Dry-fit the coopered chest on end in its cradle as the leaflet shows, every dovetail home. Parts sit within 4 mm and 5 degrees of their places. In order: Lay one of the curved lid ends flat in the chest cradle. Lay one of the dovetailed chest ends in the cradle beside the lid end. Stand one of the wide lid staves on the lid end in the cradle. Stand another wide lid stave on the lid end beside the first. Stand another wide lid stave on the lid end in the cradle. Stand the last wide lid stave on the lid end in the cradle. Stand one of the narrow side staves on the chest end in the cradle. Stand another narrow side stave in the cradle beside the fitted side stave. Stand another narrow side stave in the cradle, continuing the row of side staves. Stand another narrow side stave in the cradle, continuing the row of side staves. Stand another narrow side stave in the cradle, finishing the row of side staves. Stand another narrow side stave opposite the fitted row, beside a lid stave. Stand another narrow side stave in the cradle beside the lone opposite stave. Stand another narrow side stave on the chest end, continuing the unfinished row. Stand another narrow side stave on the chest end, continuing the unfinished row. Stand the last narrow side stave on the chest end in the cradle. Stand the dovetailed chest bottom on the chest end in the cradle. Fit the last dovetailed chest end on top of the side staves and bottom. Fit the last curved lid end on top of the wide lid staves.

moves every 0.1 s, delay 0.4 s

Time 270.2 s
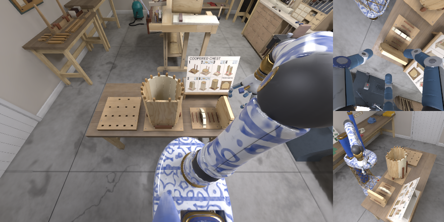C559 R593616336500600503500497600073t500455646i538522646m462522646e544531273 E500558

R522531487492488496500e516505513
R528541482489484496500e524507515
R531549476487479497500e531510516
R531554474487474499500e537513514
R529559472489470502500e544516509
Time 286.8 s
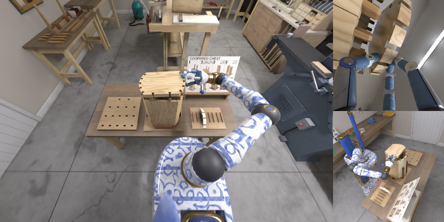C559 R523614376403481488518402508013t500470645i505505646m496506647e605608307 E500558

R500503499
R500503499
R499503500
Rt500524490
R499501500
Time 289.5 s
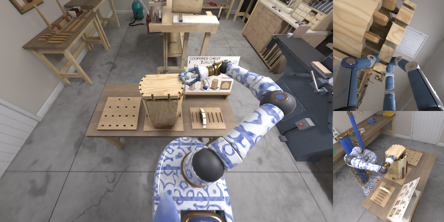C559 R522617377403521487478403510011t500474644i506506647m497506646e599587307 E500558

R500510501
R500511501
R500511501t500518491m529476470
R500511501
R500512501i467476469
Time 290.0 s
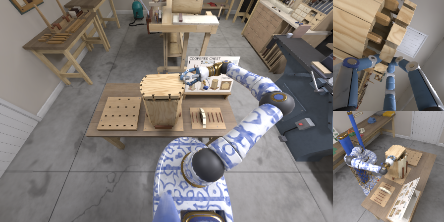C559 R523618377403521487478403510012t500477644i507507647m498508646e600588308 E500558

hold
hold
Rt500514492
hold
hold
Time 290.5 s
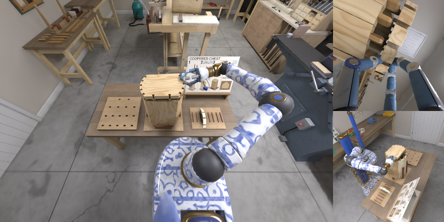C558 R523619377403520487478403510013t500481643i507510647m498511646e600588308 E500558

R500508502
R500506502
R500505501
R500504501
R500504502
Rt500518491i465475468m531473469
R500506502t500518491
hold
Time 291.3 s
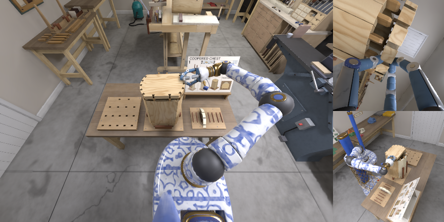C559 R523619377403521487478403510012t500479643i507509647m498510646e600588308 E500558

R500507502
R500508502
R500509502
R500510501
R500511501
R500512502
R500513502
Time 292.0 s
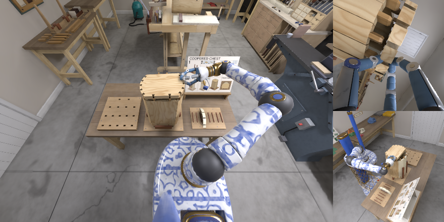C559 R523619378403521487478403511012t500479643i507509648m498510647e599588308 E500558

R500513502
hold
hold
R500509502
R500507502
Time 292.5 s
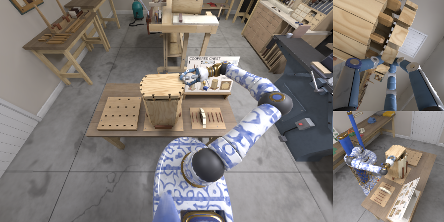C558 R523620378403520487479403510013t500482643i507511648m498512647e599589309 E500558

R499506502
R499505502
R499505502
R499506502m531472468
hold
R498507502
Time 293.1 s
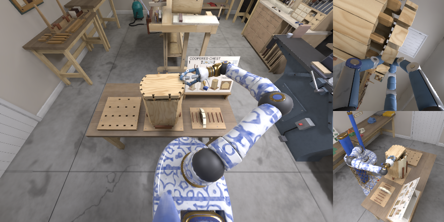C559 R523619377403521487478403511013t500481643i507510648m498511647e599588308 E500558

R498508502
R499509501
R500510501
R499511502
R499512502
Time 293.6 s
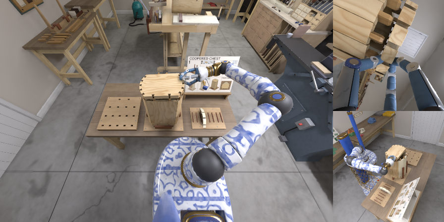C559 R522619378403521487478403510013t500480643i507510648m498511647e599588309 E500558

R499513502
R499514502
R499514502
hold
Rm531470467
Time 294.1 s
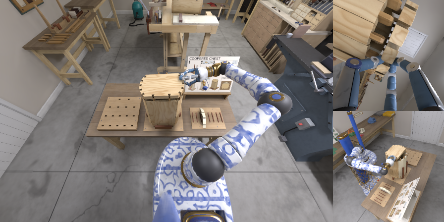C558 R522619378403520487479403510013t500482643i507511648m498512647e599589309 E500558

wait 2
R499511502
R499508502
R499506502
R498505502
hold
R498506502
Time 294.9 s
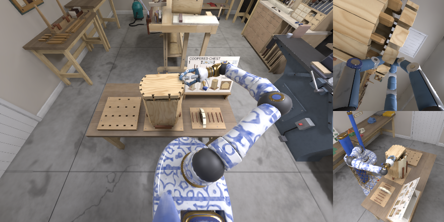C558 R523620378403520487478403510013t500482643i507512648m498513647e599589309 E500558

R498507502
hold
R499509501
R499510501
R499511502
R498512502
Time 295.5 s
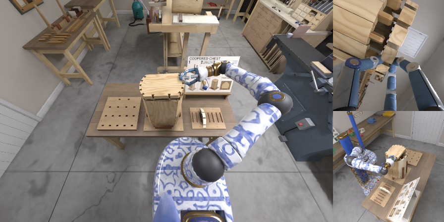C559 R522619378403521487478403511013t500481643i507510648m498511647e599588309 E500558

R498513502
R499514502
R499514502
R499514502
hold
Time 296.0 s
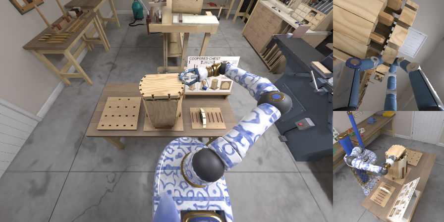C558 R522620378403520487478403510013t500482643i507511648m498512647e599589309 E500558

hold
R498511502
R498509502
R499506502
R499504502
R499502502
R499502502
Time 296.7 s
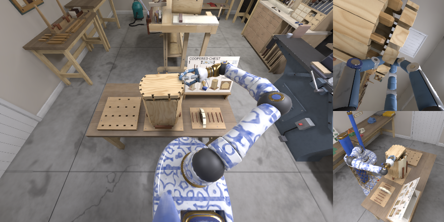C558 R522620378403520487478403510014t500482643i507512648m498513647e599589309 E500558

R499503501t500518491i463474466m532472467
R499503501
hold
hold
R499504501501500496500i466476469m532474468
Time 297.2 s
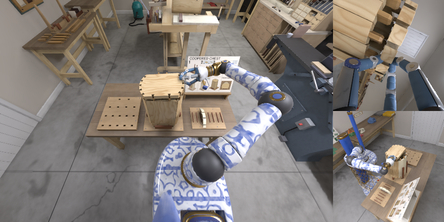C559 R522619378403522487477403511012t500479643i507509648m498510647e599587308 E500558

R499503501t500513494i475482478m521481479
R499502501t500501500i499495493m497494494
R499502501t500493502i517506498m478505499
R499501501t500491503i518507499m476506500
Rt500489504i519507501m477506502
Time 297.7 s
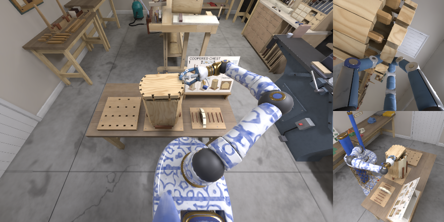C559 R522618378403523487476403510012t500478644i508508648m498509647e598587308 E500558

Rt500488504i510504501m484504501
Rt500487504i504501500m493501500
R499501501t500486504m499500500
Rt500485504i499500500m502499500
R499500501t500484504
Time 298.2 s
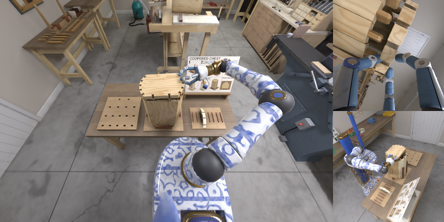C559 R522618378404525487474404510040t500476644i526515647m474516647e598585308 E500558

R500500501t500484503
Rt500484503
R500501500t500484503
R499501501
R499501501t500485503
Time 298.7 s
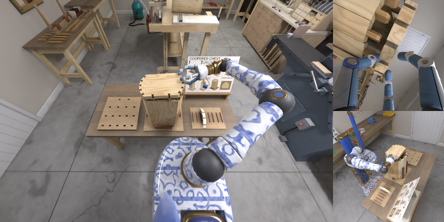C559 R522617378404525487474404510043t500473646i526515647m473515647e598585308 E500558

hold
R500502500
hold
hold
R500501501
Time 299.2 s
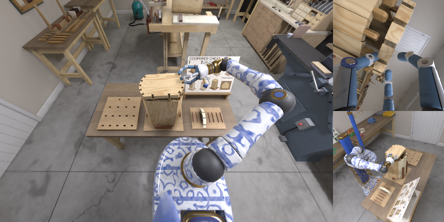C559 R522616378404525487474404510045t500469646i526515647m473515647e598584308 E500558

R500500501
R501500501
R502501501t500490502
R503502501
R503502501t500492501
R504503502t500493501
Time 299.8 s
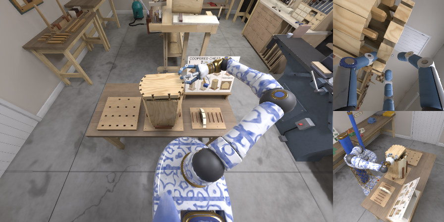C559 R522615378404525487474404510047t500466647i526515647m473515647e598584308 E500558

R504504502t500494501
R503505501t500495501
R503505501
R504505501t500494501
R504505501
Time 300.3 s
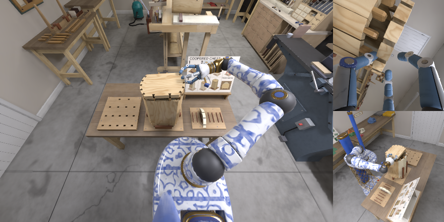C559 R524616378404525487474404510047t500467647i526515647m473515647e598584308 E500558

R504505502
R505505502t500492502
R506505502t500491502
R506505502
R504504502t500489502
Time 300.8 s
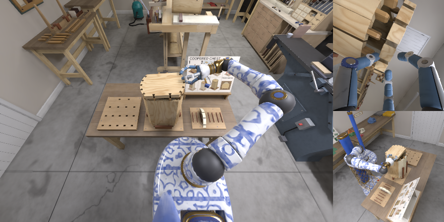C559 R525617378404525487474404510044t500471646i526515647m473515647e598585308 E500558

Rt500488503
Rt500487503
Rt500492502
Rt500504499
Rt500507498
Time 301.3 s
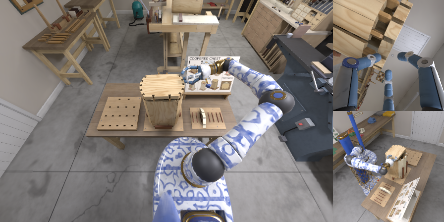C559 R526618379404525487474404510044t500470646i526515647m473515647e598586308 E500558

hold
R500500502t500503499
R499502509
R498503515t500501500
R496504519
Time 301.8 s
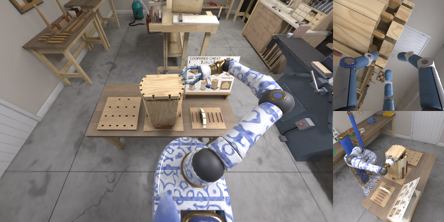C559 R526618379404525487474404510046t500468647i526515647m473515647e598586308 E500558

R495503519
R494503517
R494502513
R496501507
hold
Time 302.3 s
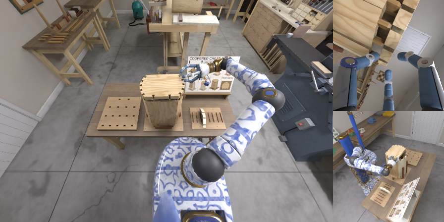C559 R525620386404525487474404510045t500469646i526515647m473515647e594590315 E500558

hold
R499501499
R498502498
R498502497
R498500498
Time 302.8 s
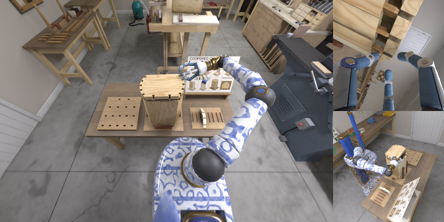C559 R524620390404525487473404510045t500469646i526515647m473515647e592591318 E500558

R497500498
hold
R498500499
hold
hold
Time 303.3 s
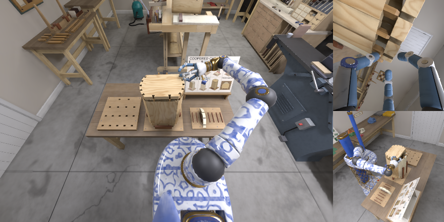C559 R522621389404525487473404510045t500469646i526515647m473515647e592591317 E500558

hold
R506499495
R511499490
R513499484
R510500480
R508500478
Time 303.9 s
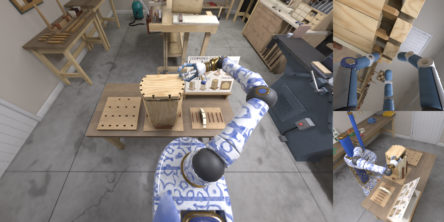C559 R523621388404525487473404510045t500469646i526515647m473515647e593590316 E500558

R506500477
R503500476
R501500476
R500500478
R499501482
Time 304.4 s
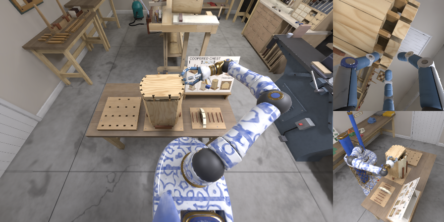C559 R528621378404525488474404510045t500469646i526515647m473515647e599587307 E500558

R498501488m505499499
Rm507498499
hold
Rm503497500
hold
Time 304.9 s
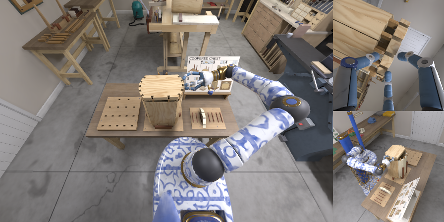C559 R528621368404525488474404510047t500469646i526515647m472517647e603584298 E500558

hold
Rm501496500
R499500501
R499500502
Rm501496499
Rm500496499
R500501500
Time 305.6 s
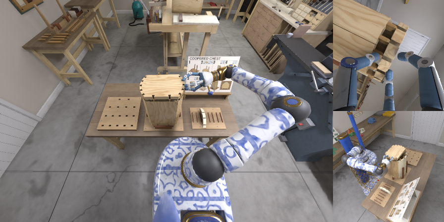C559 R528621368404525487474404510045t500469646i526515647m474517647e603584299 E500558

Rm499496499
hold
R500500500t500497500i503501500m495496500
R500499500t500496500i504502500m494497500
R500498501m493497500
R500497501m494498500
R500497502
R500498504
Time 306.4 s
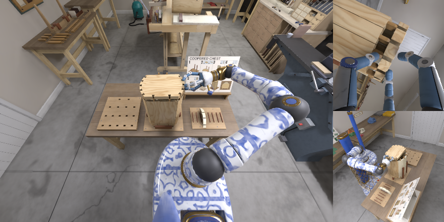C559 R527621368404525487474404509048t500467646i528516647m473516646e603584299 E500558

R500500508m501502500
R499500510m502503500
R498500510
R495500507
R491501503
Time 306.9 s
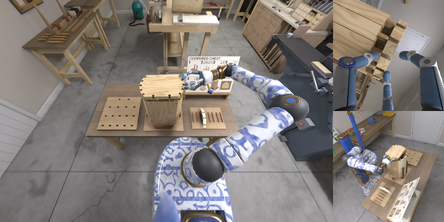C559 R528620370404525487474404510054t500465646i530517647m468514646e602584301 E500558

R490501500m501500500
R491500499
R494499500
R498498500
R500497500
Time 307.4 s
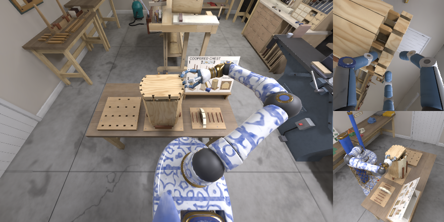C559 R524620373404525487474404510054t500465646i530517647m469517646e601585304 E500558

R500496500
hold
hold
hold
R500499499
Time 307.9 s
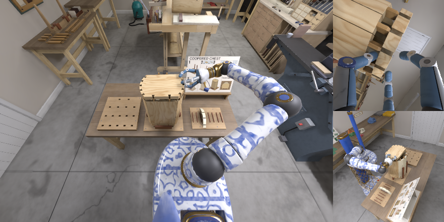C559 R523619373404525487474404510053t500465646i530517647m470517646e600584304 E500558

R500498499t500501500
R500498500
R500498501t500502500
hold
R500499501t500503500
Rt500504499
Rt500505499
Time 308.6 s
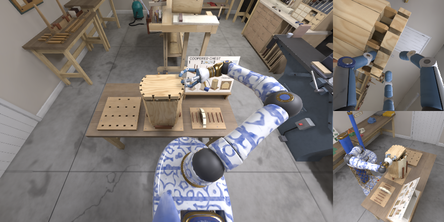C559 R523618373404525487474404510054t500464647i530517647m470517646e600584304 E500558

hold
Rt500505499
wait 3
R500501499t500504499
R500502499
R500502500t500504499
R500502500
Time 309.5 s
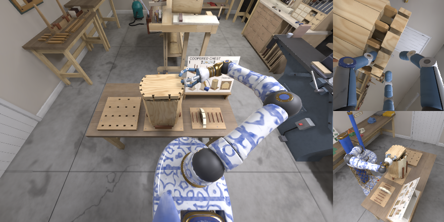C559 R523618374404525487474404510053t500465647i530517647m470517646e600584304 E500558

R500503500
R500503500
hold
Rt500502499
hold
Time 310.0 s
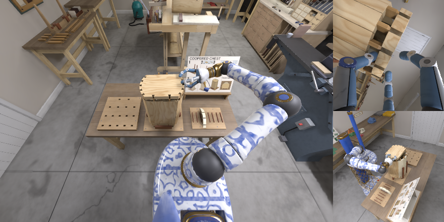C559 R523620373404525487474404510052t500467647i530517647m470517646e600584304 E500558

hold
R500501499i498499500m502499500
R502502500t500507499i491495498m509495498
R512501502t500513496i484491494m516491494
R522498503500500498500t500516495i481489492m519489492
R524489500501500490500t500498501i505503502m495503502
R518481497503500481500
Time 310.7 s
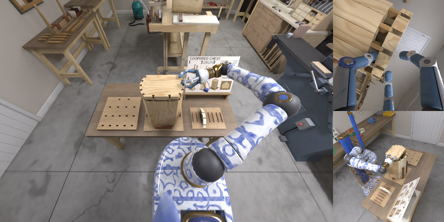C559 R523621373404525487474404510049t500467646i528516646m472516646e600585305 E500558

R506478495504501475500e480452486
R494480494503501473500t500496501
R479486494503500472500
R467491495504500471500
R462494496504500471500
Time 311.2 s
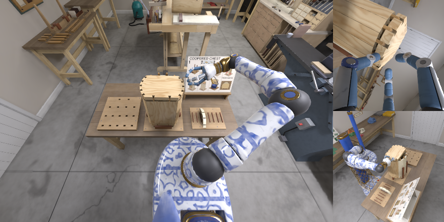C559 R532615373412547489452413507045t500468647i526515646m474515646e596572300 E500558

R461495496504501471500
R460495496504501471500
R459496496504500471500
R458499496504500472500
R458502497504501473500
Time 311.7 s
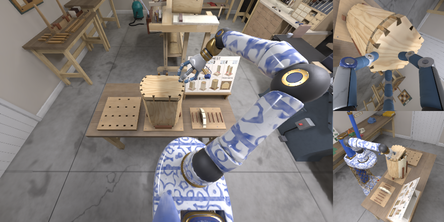C559 R518611371448585493415448504048t500468647i528516647m472516647e572548297 E500558

R463505498504501478500
R472508499503500485500
R485506500502500493500
R495503500
R500500500500500500500
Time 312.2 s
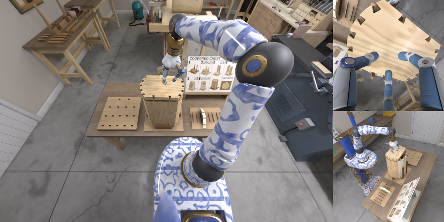C559 R498612370493600499400493504048t500468647i528516647m472516647e546542302 E500558

hold
R500500500
R500501500
R501507500
R502514500
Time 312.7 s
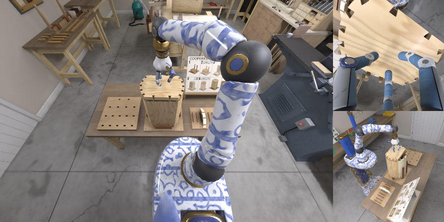C559 R494613370500600500400500503048t500468647i528516647m472516647e542543305 E500558

R502515500
R501513500
R500510500
R500508500
R500508500
